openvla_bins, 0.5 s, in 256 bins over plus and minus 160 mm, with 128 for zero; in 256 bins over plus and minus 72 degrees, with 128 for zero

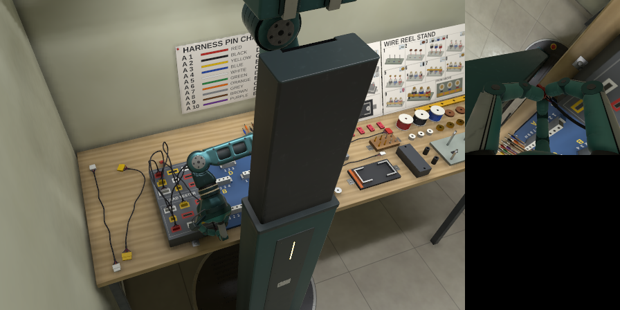R -44 241 1231, 9 79 60, -45 -51 74, 7, tips 0 -7 131, 12 7 137, -13 7 137. Base. Camera 1924, 2 -67 -75

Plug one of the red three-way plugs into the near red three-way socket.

100 81 162 160 120 143 0 128 128 128 128 128 127 128 128 127 128 128 128
